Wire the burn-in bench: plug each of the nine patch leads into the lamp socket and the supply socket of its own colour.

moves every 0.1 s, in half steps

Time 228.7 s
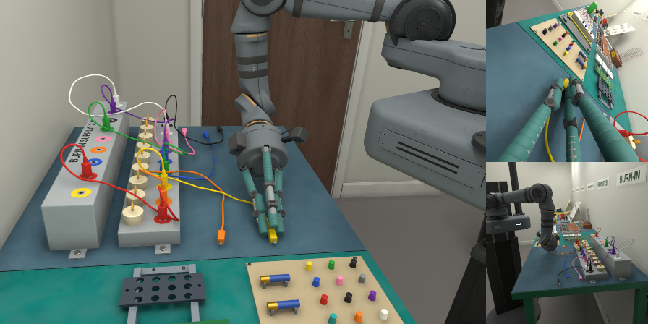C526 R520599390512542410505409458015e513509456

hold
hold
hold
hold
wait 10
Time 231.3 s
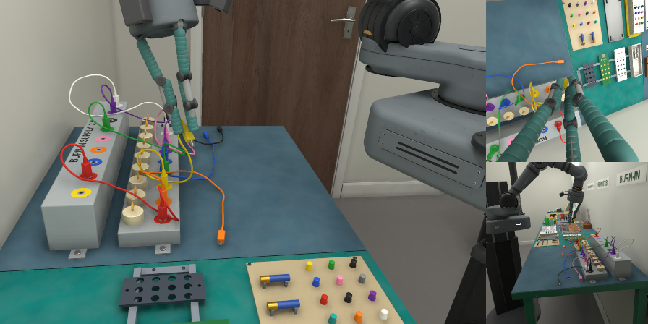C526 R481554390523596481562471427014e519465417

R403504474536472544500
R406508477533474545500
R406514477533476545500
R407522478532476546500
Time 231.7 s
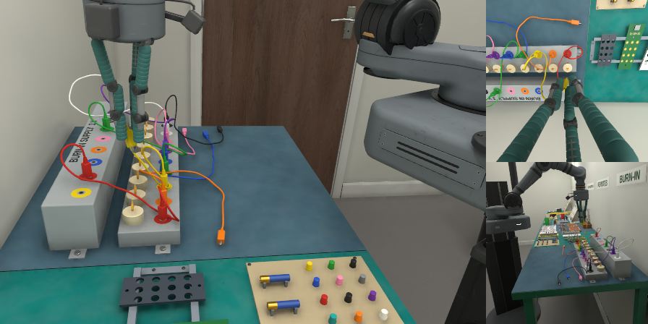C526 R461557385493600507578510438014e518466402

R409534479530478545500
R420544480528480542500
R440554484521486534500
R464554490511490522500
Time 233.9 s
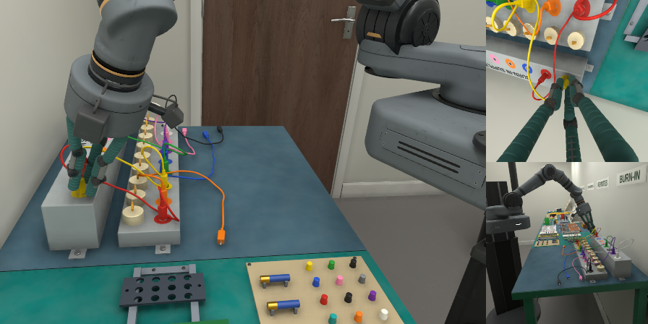C526 R445577381462590523577544454014e515478389

R499518502
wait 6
R500516500
R500508500
R500498500
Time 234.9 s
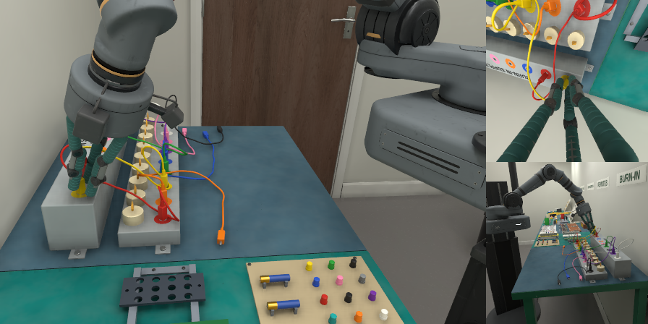C526 R445577381463590523578543454014e515478390

R500496500
hold
hold
hold
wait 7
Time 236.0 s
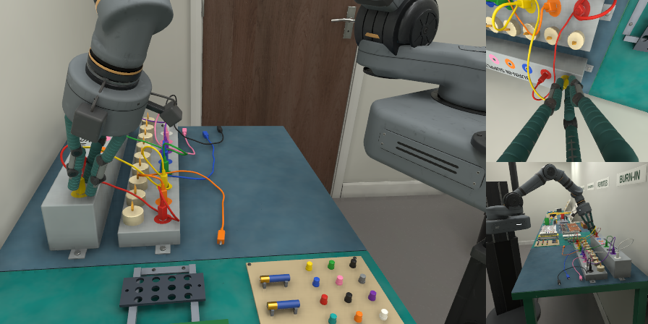C526 R445577381464591522578542454014e514477390

R500496500499500502510
R500496500499500502508
hold
hold
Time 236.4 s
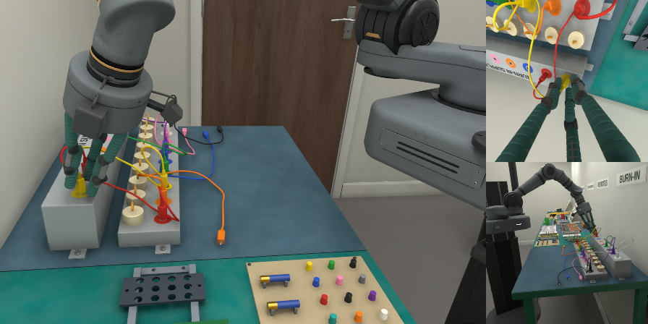C526 R445576381463590522578543454022e515477390

hold
R512478495
R527440487
R541412486506494497500
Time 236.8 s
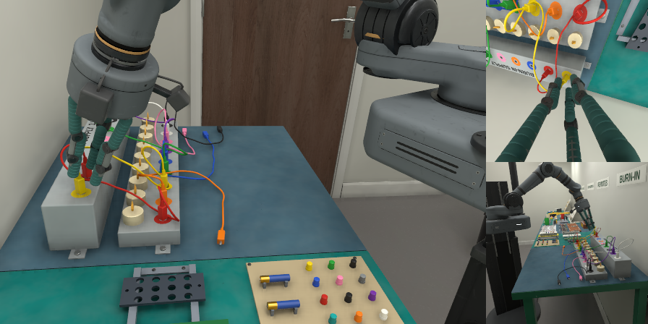C526 R449568379463590522578543455022e518473391

R551402498517484493500
R554420535525472491500
R555452581532464487500
R555476615537460481500
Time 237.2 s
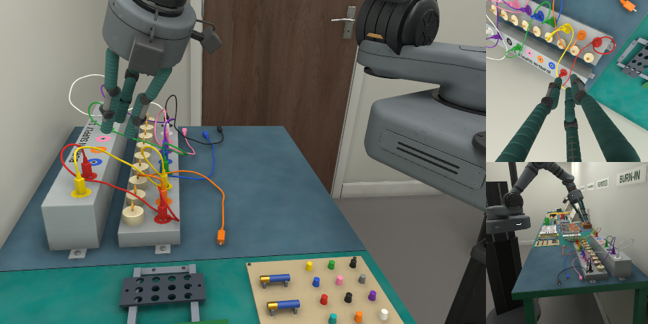C526 R460553390464588531588543482022e529461395

R552486625541458479500
R548492623543456475500
R548496623544452471500
R546498624546452468500
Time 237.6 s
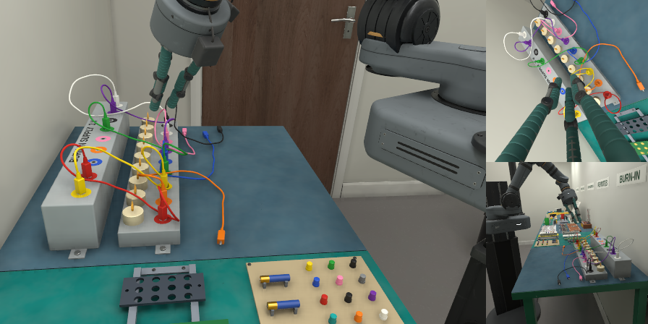C526 R471551416466583545594525525022e536456405

R544498623547454466500
R541500619546454463500
R540502616546454461500
R540506616547458459500
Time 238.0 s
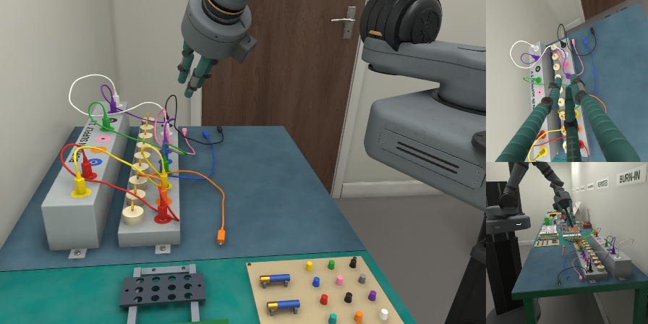C526 R479551441469574560580487558022e539454413

R540512616546460456500
R537522614544460455500
R536530616543462453500e471530530
R535542613541466452500
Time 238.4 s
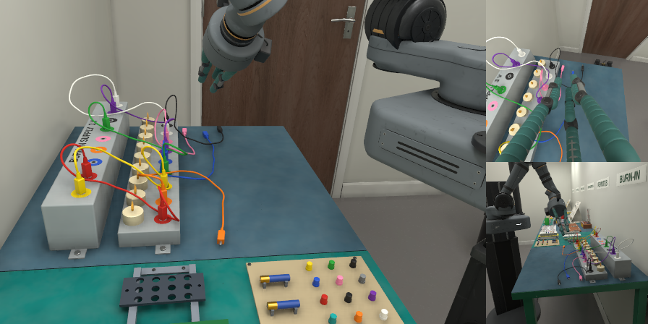C526 R487557465473562574550444566022e535457419

R533556610540468453500
R527572598539470453500
R522588586535474455500
R517598570530478460500
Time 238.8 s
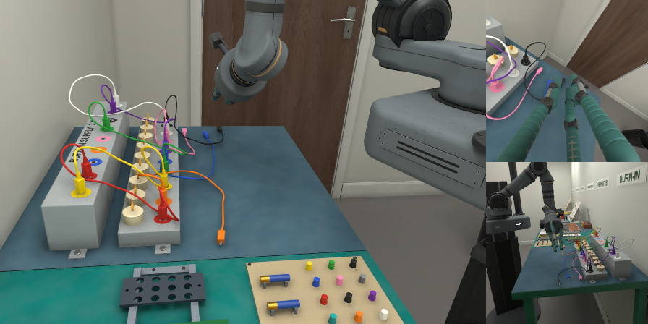C526 R493573486476550583512416553022e520474424

R510602553526482464500
R505594534519488472500
R500578521512492481500
R500552509506494489500
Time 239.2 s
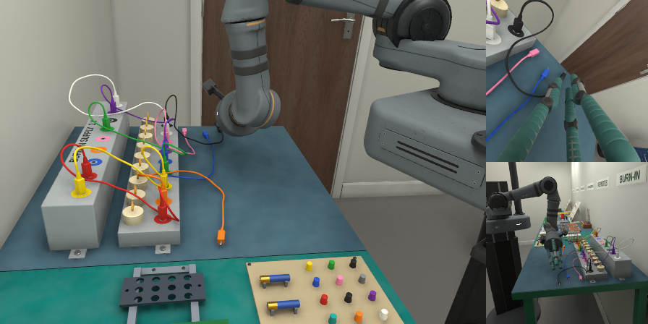C526 R494591492477543587491410542022e508499427

hold
R500504500
hold
R500500500500500500500
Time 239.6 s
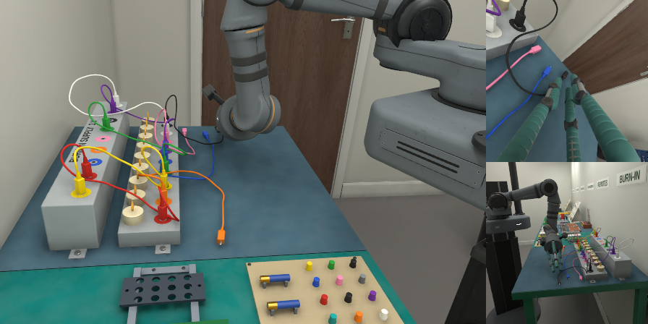C526 R494593492477543587490410542022e507502427

R493502517
R487506543501502498500
R486514556
R487520550
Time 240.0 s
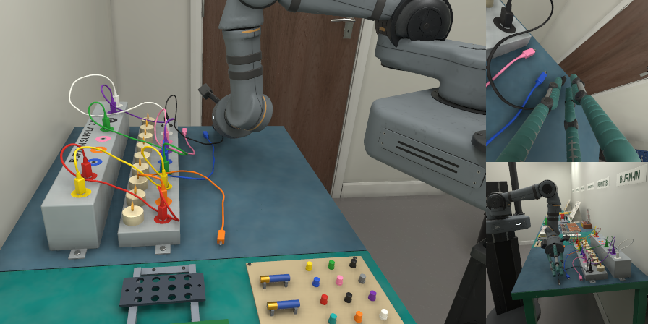C526 R492595501479543588490410542022e507504434

R492522532
R495522518
R496518507
hold
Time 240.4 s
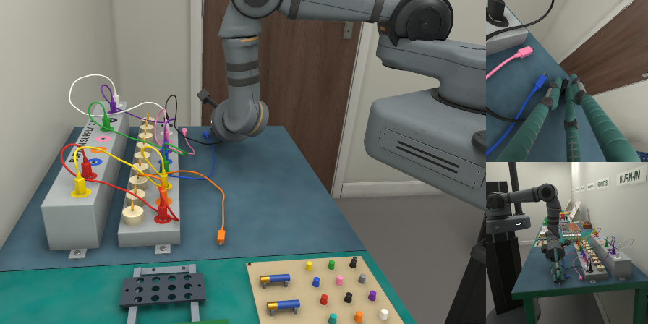C526 R491599505478543588490409541022e507508439

hold
R500504500500500500478
hold
R500506500
R498504499
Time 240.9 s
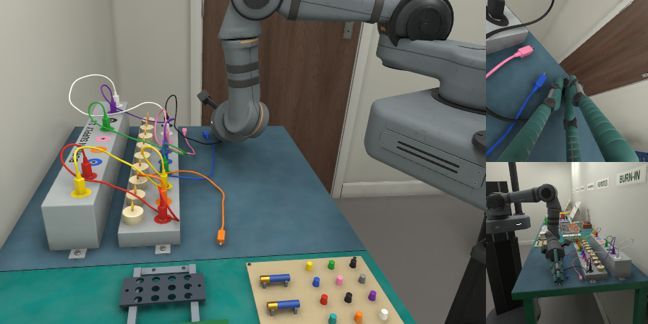C526 R491599505478542588490409541015e507509439

hold
hold
hold
hold
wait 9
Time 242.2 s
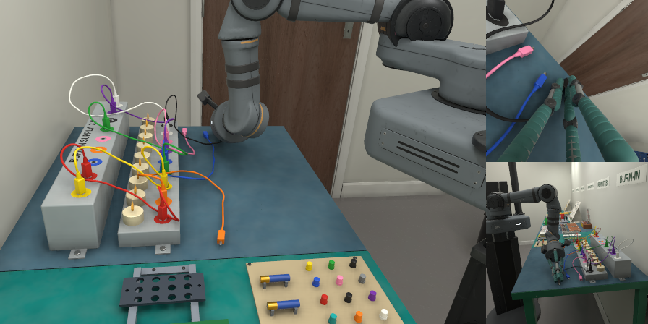C526 R491599505478542588490409541014e507509439

R499462488492510511500
R500420479484522526500
R497398471478534538500
R493398467473544547500
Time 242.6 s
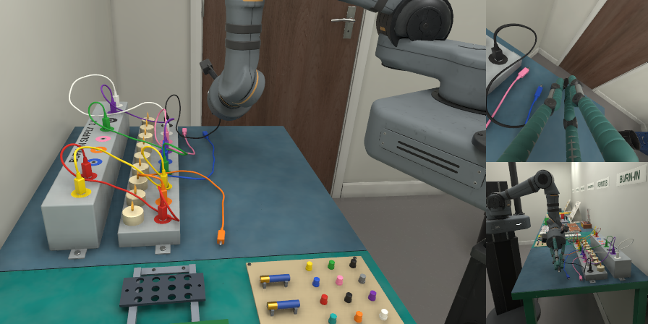C526 R490583500484549585517416552014e511492437

R485406465473550551500
R478416464475550552500
R469428464477550551500
R461436462477552551500
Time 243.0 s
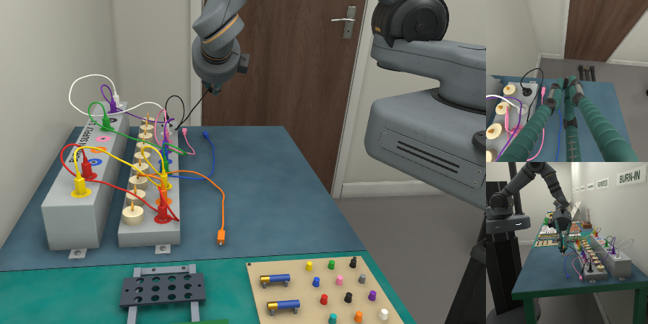C526 R486567494492559580559438551014e519472434

R454448458479552552500
R450458458481552553500
R446468460482552551500
R442476460480552551500
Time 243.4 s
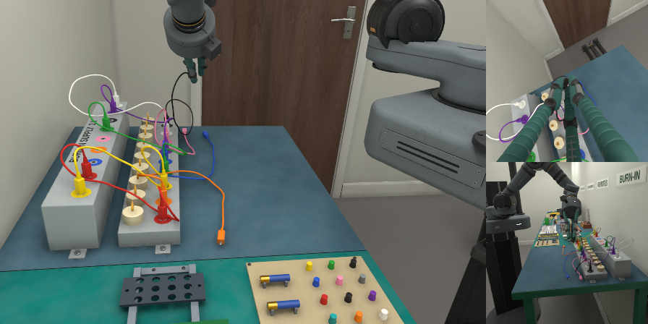C526 R474557484498570571595479523014e521467431

R437484460481552549500
R435490461481552549500
R434496463481554549500
R434500463481554549500
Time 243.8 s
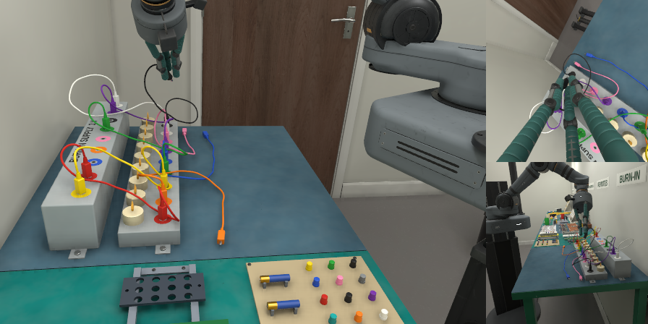C526 R460555476498579561597516483014e515470429

R432504462480554546500
R427506462478554547500
R424512460478554547500
R424518460478554545500
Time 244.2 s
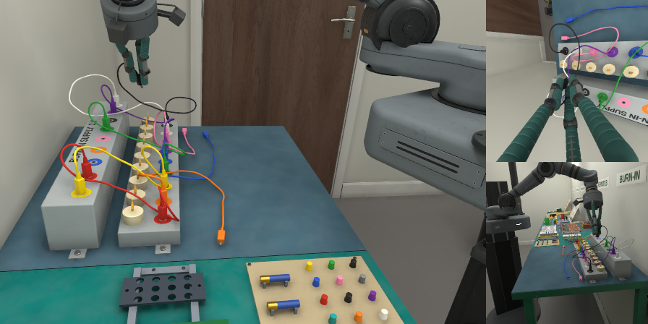C526 R445557467493587550571539442014e508477428

R426528461478552542500
R429540463478546538500
R448550475482532529500
R469554486491520518500
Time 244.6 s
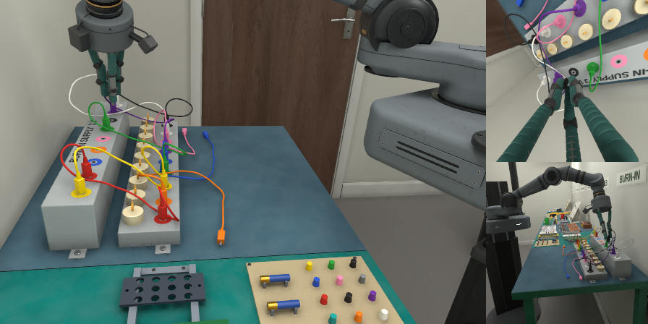C526 R432567460486590540540543419014e501488427

R488536498495508509500
hold
hold
R501498498500500500500
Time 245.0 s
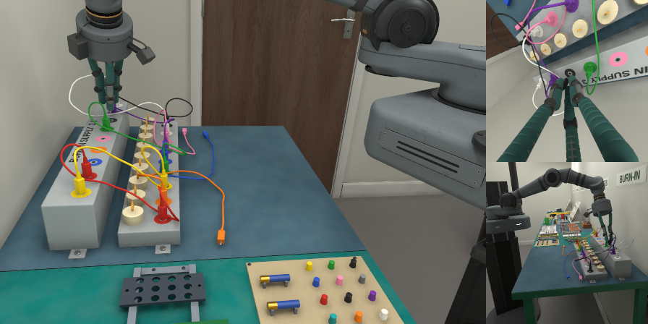C526 R431570460484590539537543417014e500490427

R500500500
hold
hold
hold
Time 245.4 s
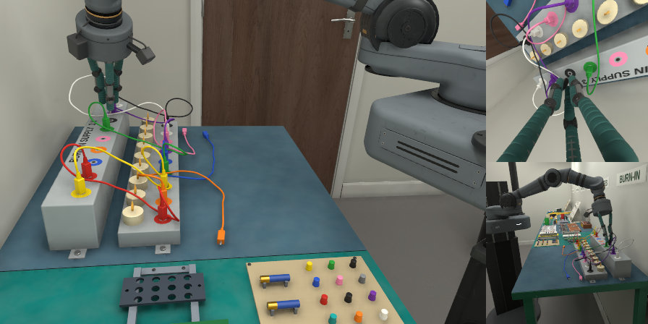C526 R431570460484590540537543417014e500490427

R500510500e503510504
R501522498
R502524501
R500522500
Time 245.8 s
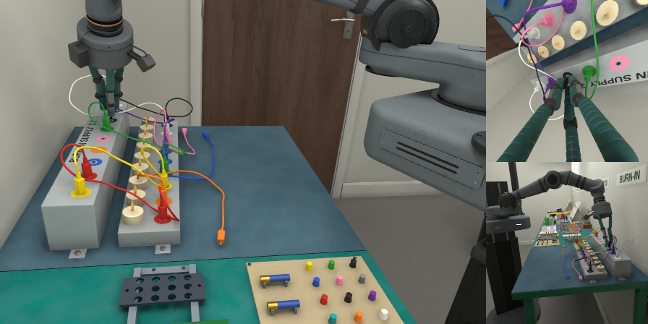C526 R431574460484590540537543417014e500492428

R500520500
R502522501500500500500
R502526501
R502528501
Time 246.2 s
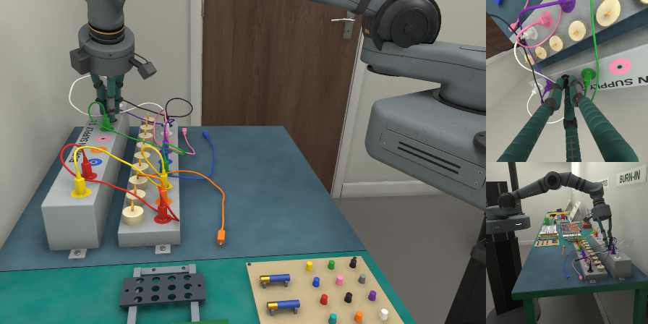C526 R431576460483590540536544418014e500494428

R502524501
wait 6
R502520501
R502510501
R502500501
